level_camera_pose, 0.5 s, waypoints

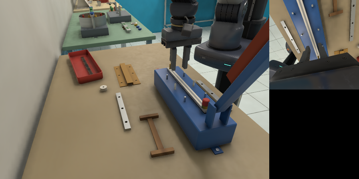R 131 269 556, 0 100 0, -98 0 -22, 30. Base. Camera 399, -3 54 84, 100 5 0
R533567389500600500402500478030 B500500500

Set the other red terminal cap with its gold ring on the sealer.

R523570428500600500402500478030
